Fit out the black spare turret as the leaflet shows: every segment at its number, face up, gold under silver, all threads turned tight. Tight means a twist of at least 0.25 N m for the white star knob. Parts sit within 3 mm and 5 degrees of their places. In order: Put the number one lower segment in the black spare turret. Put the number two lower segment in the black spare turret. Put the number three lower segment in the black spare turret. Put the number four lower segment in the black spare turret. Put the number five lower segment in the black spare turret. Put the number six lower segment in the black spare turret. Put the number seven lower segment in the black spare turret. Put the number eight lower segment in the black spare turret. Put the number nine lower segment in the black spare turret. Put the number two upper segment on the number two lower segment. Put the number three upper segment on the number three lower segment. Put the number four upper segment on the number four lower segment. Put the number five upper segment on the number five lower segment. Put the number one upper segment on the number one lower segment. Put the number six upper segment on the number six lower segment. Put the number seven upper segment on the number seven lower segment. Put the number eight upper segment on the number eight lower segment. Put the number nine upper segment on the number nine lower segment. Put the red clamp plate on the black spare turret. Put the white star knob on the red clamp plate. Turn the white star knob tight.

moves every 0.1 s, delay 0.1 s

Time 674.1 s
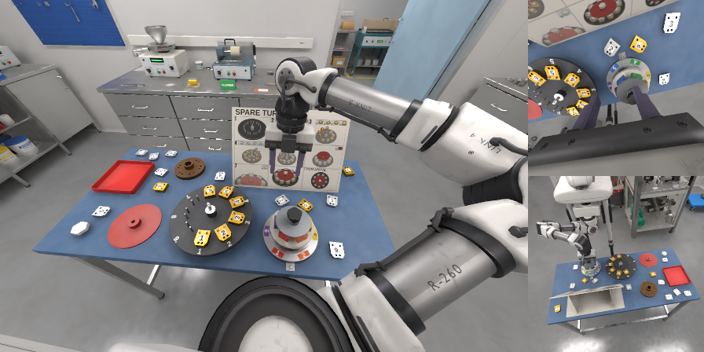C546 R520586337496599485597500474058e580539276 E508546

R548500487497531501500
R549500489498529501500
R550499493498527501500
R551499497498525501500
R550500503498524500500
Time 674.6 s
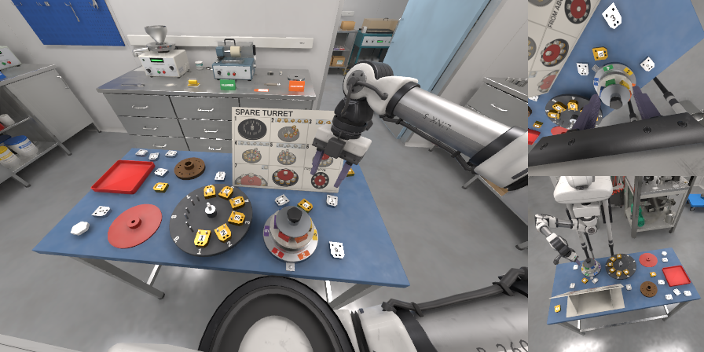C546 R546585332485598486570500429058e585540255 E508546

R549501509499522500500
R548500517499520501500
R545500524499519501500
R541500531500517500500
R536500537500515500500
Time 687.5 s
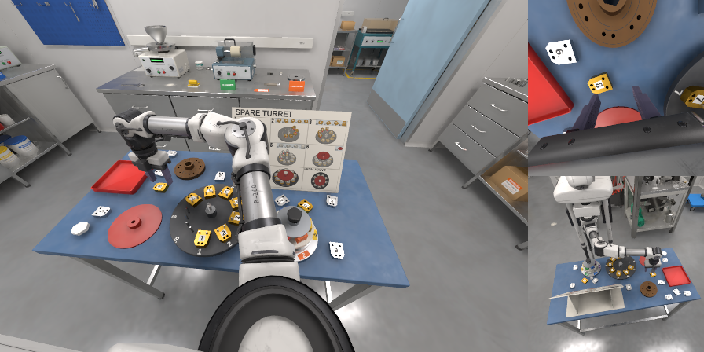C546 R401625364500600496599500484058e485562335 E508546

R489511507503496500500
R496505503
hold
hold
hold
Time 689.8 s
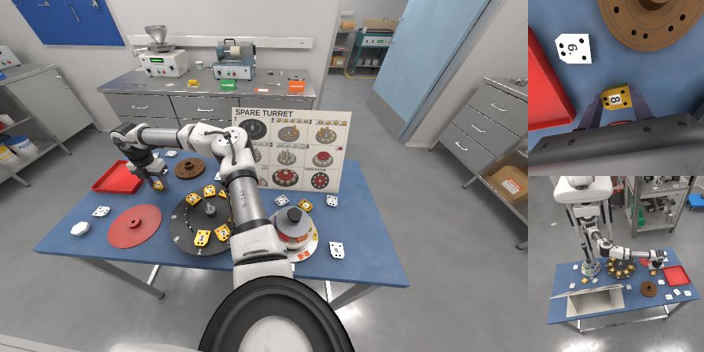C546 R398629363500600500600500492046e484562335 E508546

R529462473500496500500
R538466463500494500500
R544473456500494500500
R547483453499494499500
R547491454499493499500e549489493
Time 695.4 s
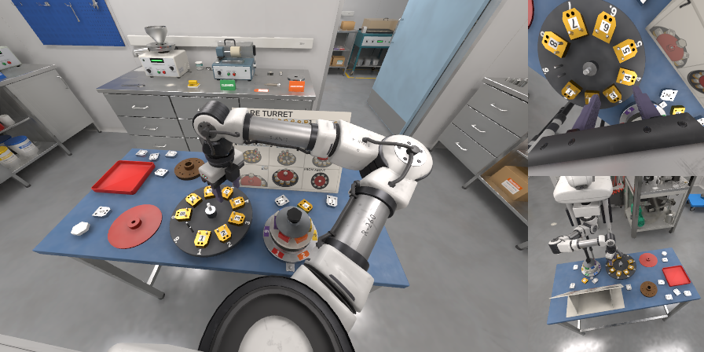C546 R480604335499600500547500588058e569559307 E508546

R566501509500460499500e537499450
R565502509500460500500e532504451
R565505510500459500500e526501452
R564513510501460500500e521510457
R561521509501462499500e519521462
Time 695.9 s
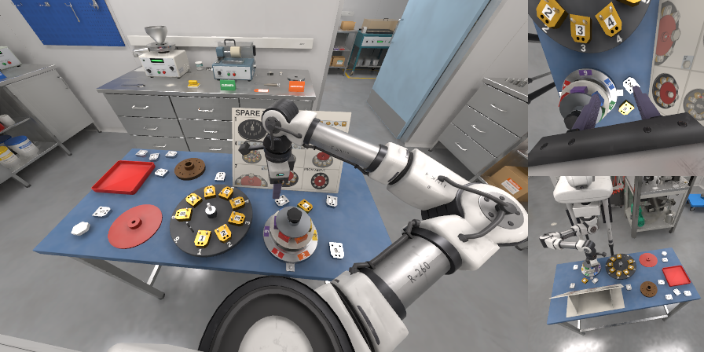C546 R515605341499600500475500597058e586562281 E508546

R552532507500467499500
R540540506500474499500
R525541504500483500500
R513537502500490500500
R506527501
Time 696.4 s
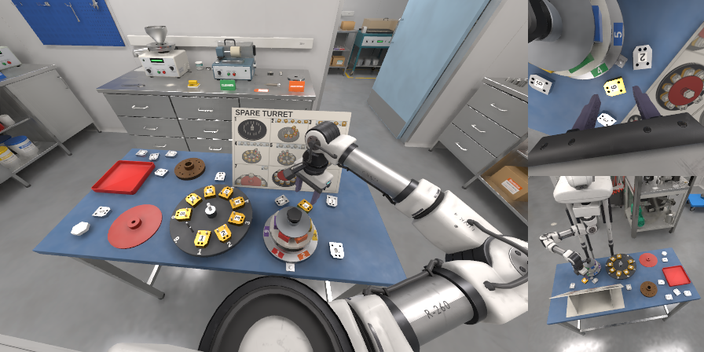C546 R537623344499600499434500575058e590576271 E508546

R502516501501499499500
R500507500
hold
hold
hold
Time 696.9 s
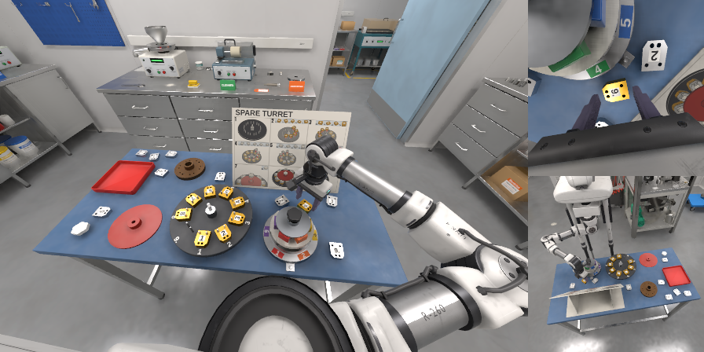C546 R538630344500600500432500574058e591578270 E508546

R500505500
R501511500
R501514501
R501514501
R500510500
R500505500500500500478
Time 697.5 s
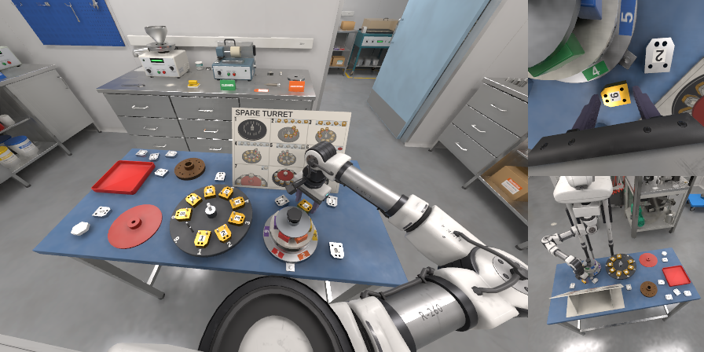C546 R538636344500600500432500574058e591581270 E508546

R500502500
R500501500
hold
hold
hold
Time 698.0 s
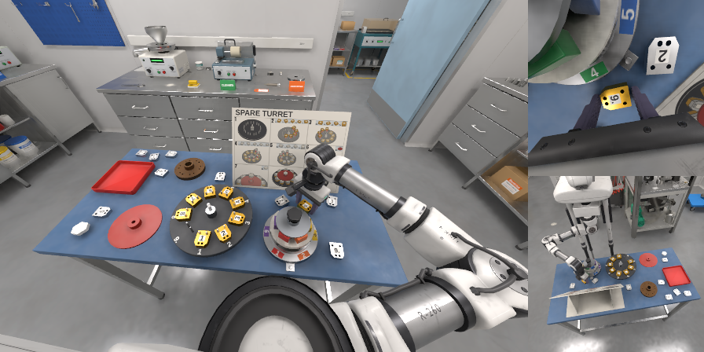C546 R538636344500600500432500574046e591581270 E508546

hold
hold
R500496500
R500491500
R500481500
R500473500
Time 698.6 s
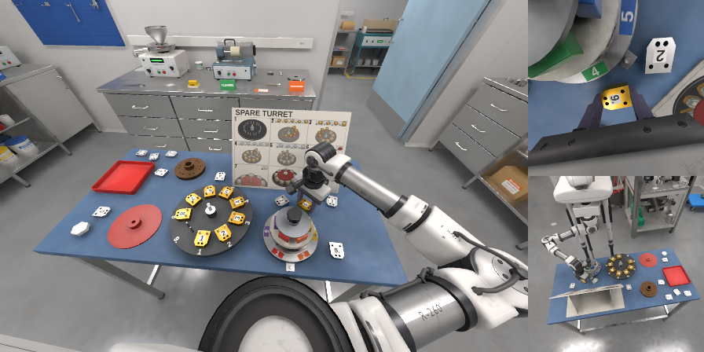C546 R538633344500600500432500574046e591579270 E508546

R500463499
R498457499500501500500
R490457497500504500500
R480462494500509500500e495471508
R466471490499515500500e493463510
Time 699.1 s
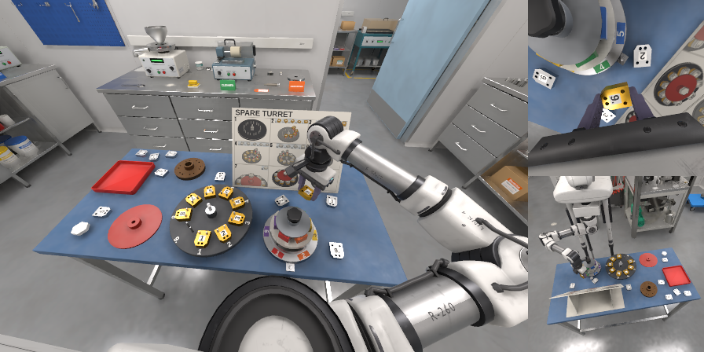C546 R534612343500600500437500578046e590567272 E508546

R454479487499521500500e490465516
R444488484500526500500e486472524
R438495482500528501500e482479531
R435499481500529501500e479483537
R435500480500529501500e473481540
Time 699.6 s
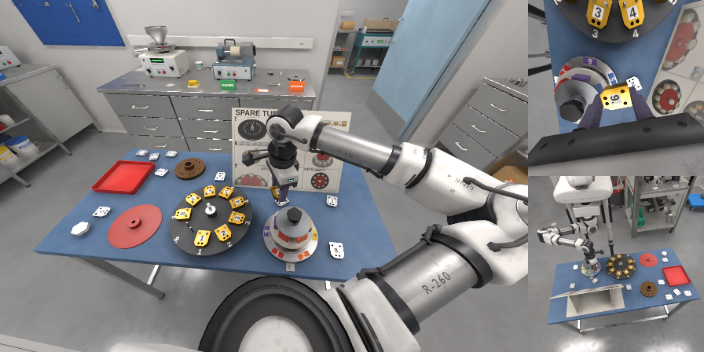C546 R504606334500600500479500598046e581552286 E508546

R435500480499529500500e468477542
R435500481499530500500e462484547
R435499481500530500500e457496551
R435500481500529501500e452504552
R435503481500529501500e446503549
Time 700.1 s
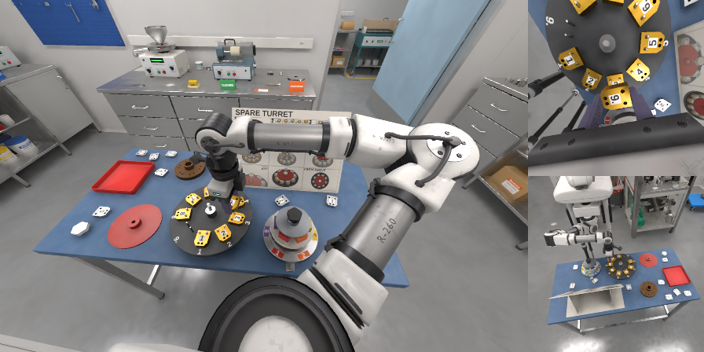C546 R470606323500600500532500595046e560546311 E508546

R436507482500529501500e441508546
R443515484500525500500e444507537
R454522487500521500500e451504526
R468520491500515501500e465501515
R480514494500509501500
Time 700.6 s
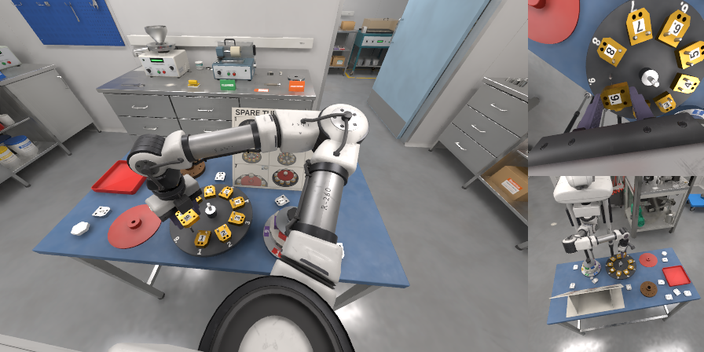C546 R443614315500600500567500574046e533548328 E508546

R491507498500505501500
hold
R500500500500500500500
hold
hold
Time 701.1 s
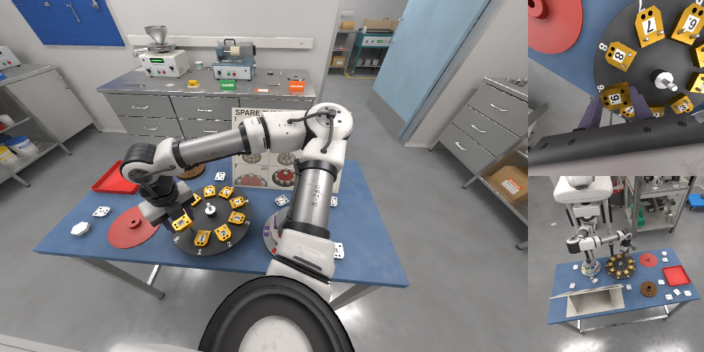C546 R441616315500600500570500571046e531548329 E508546

R500502500
R500504500
R500505499
R499505499501500500500
R499505499
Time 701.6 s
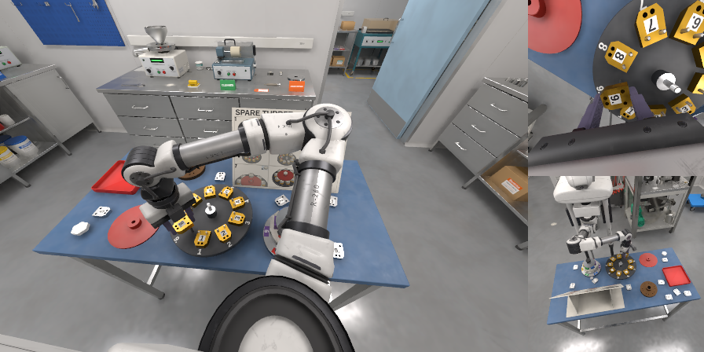C546 R441618314500600500570500571046e530549329 E508546

R500505500
R501505500
R501505500
R500505500
R500505500
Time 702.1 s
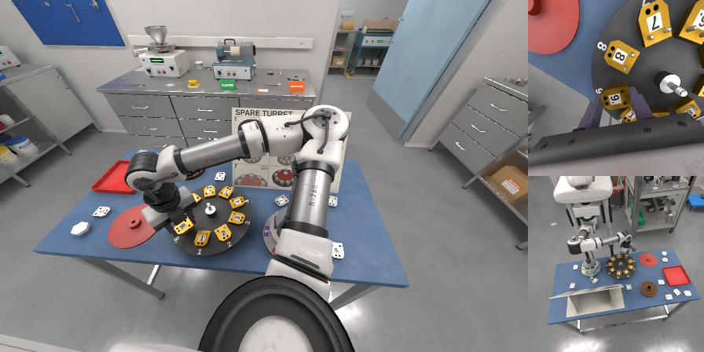C546 R441621314500600501570500571046e530550330 E508546

R500505500
R500506500
R500506500
R500505500
R500505500
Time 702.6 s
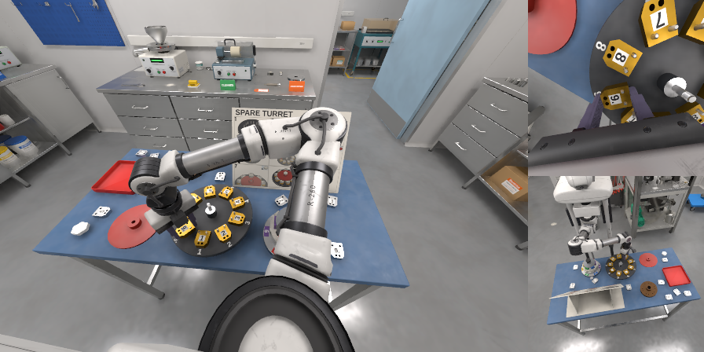C546 R441624314500600501570500571046e529551330 E508546

R500505500
R500505500
R500505500
hold
R500500500
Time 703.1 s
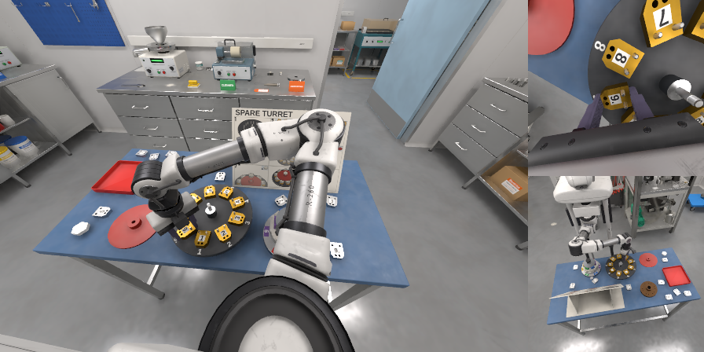C546 R441626315500600501570499571046e529552331 E508546

hold
hold
hold
hold
hold
R500500500500500500512
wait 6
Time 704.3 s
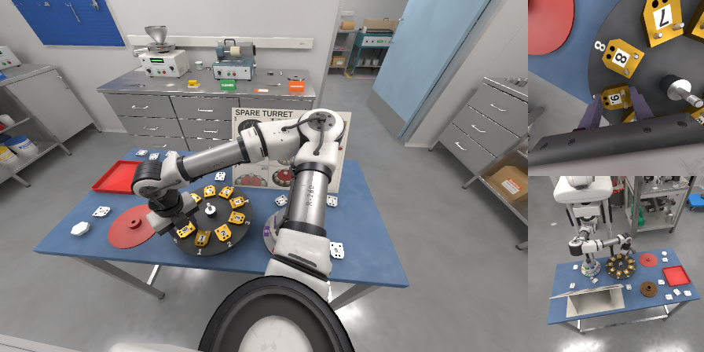C546 R441626314500600501570499571052e529552331 E508546

hold
R500499500
R500493500
R500485500499500500500
R505471502
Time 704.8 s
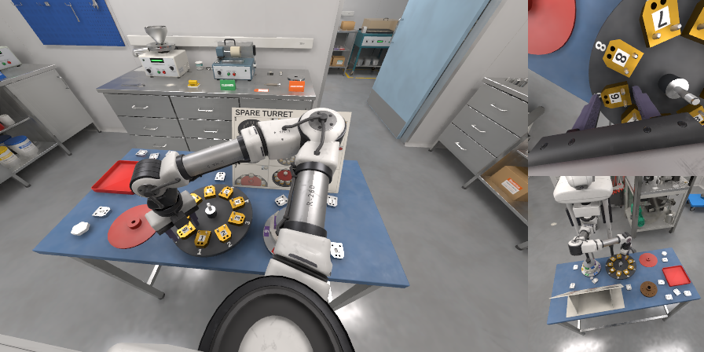C546 R441623314500600500570500571058e530551330 E508546

R511458506500501500500
R524457511500502500500
R536464516500503500500
R548477522500504500500
R556490525500504500500
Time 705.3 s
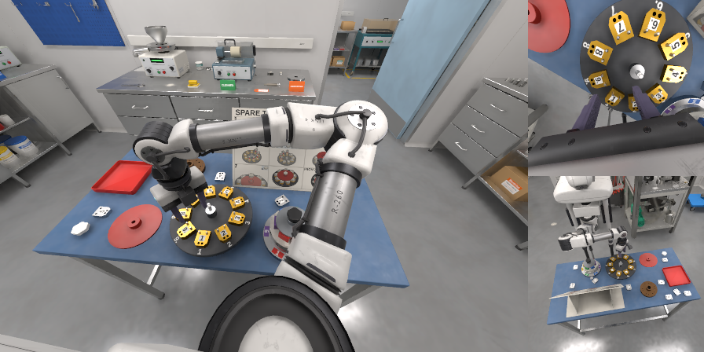C546 R456604321499600501573500568058e547544320 E508546

R560499527499505499500
R561503528500505499500e548517466
R561511528500505499500
R561520528500505500500
R561532528500505500500
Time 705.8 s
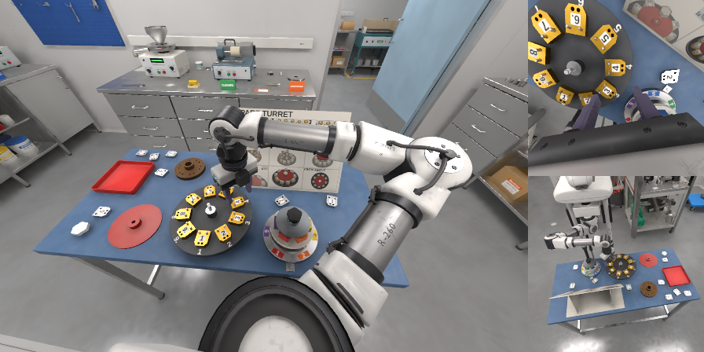C546 R488608336499600500579501561058e572554302 E508546

R560540527500505499500
R553542524500505499500
R545538521501504499500
R532528515
R520518509500501500500
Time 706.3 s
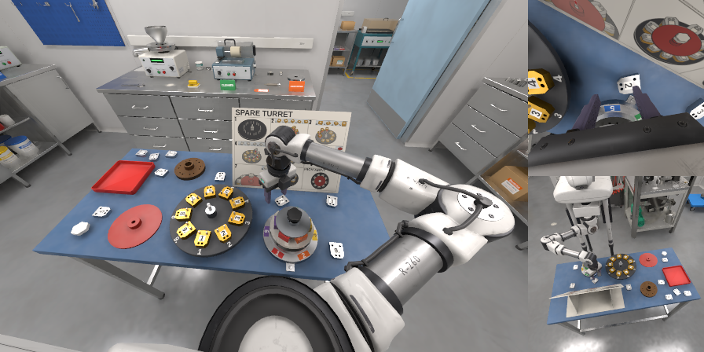C546 R514627348500600500583500556058e583566289 E508546

R509509505500501500500
hold
hold
hold
hold
R501505501
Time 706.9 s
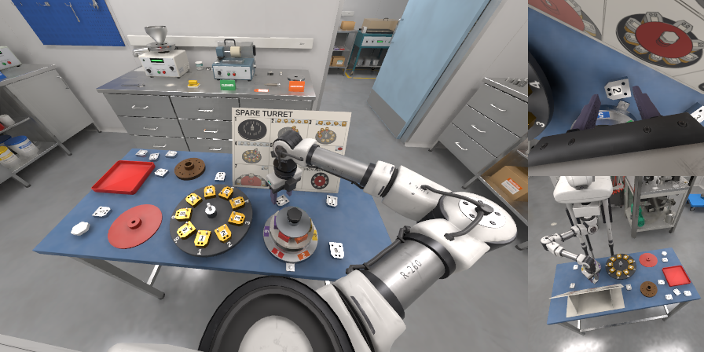C546 R516629349500600500584500555058e583567288 E508546

R502511502501501500500
R501514502
R500514500
R500511500
R500507500500500500478
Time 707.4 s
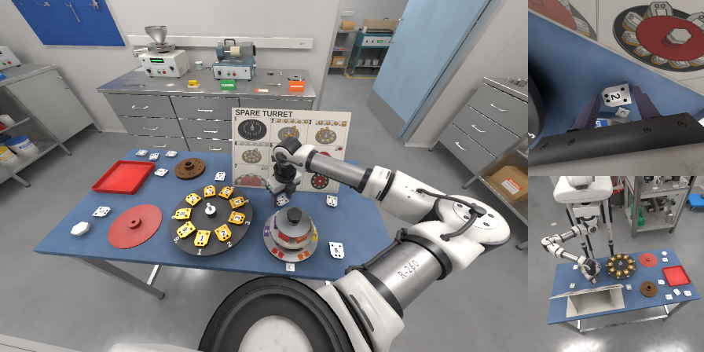C546 R516636350500600500584500554058e584570288 E508546

hold
hold
hold
hold
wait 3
R500496500
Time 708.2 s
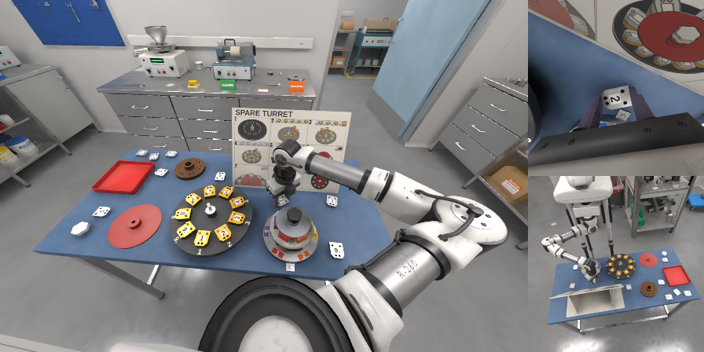C546 R516636350500600500584500554046e584570288 E508546

R499490499499499500500
R496481496499496500500
R491473493500491500500
R482466486500482500500
R472463478500473500500e494486507
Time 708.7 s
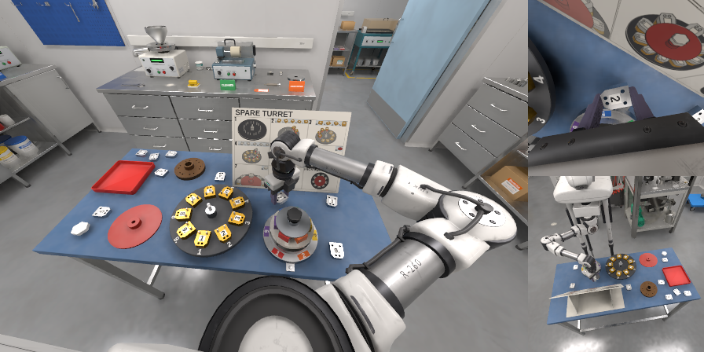C546 R512625346500600500576500566046e583565289 E508546

R463466471500464500500e492490512
R457473466500458500500
R455483464499455500500
R454491463499454500500
R453497463499454501500
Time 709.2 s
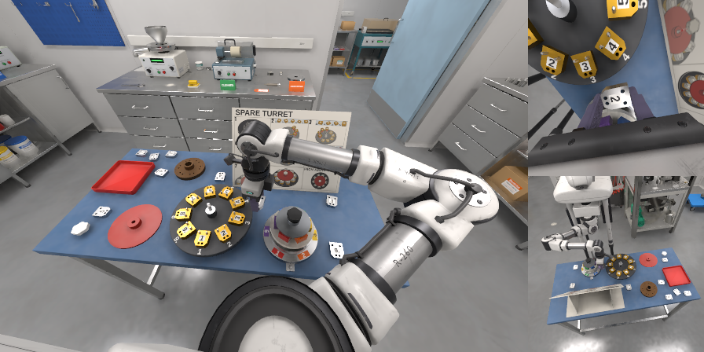C546 R490613329501600500510500599046e576561299 E508546

R455500464500455501500
R460501468500460501500
R467503474500467500500
R477506482499477500500
R486508489499486500500
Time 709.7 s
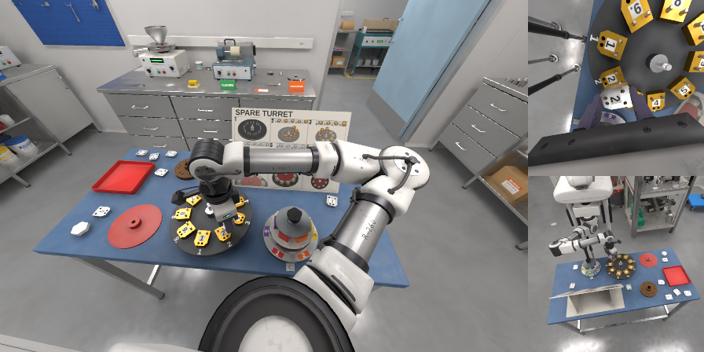C546 R471614313501600500447500585046e562562315 E508546

R493506495500494501500
hold
hold
hold
R500500500
R500503500
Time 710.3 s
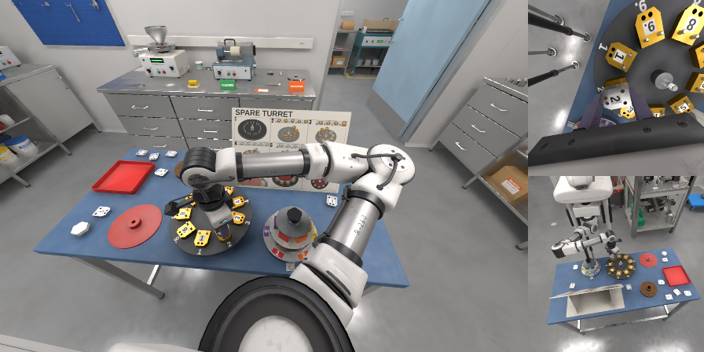C546 R470616312500600500442500582046e560563316 E508546

R501505500
R501505500
R501505500
R500505500
R500505500
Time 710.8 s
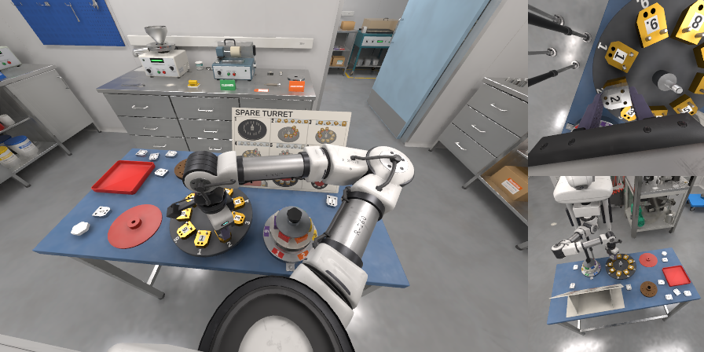C546 R470619312500600500442500582046e561565316 E508546

R500505500
R500506500
R500506500
R500505500
R500504500
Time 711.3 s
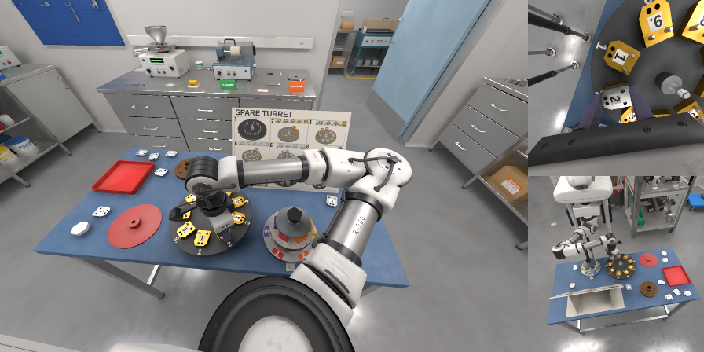C546 R470622312500600500442500582046e561566316 E508546

R500503500
hold
R500500500
hold
hold
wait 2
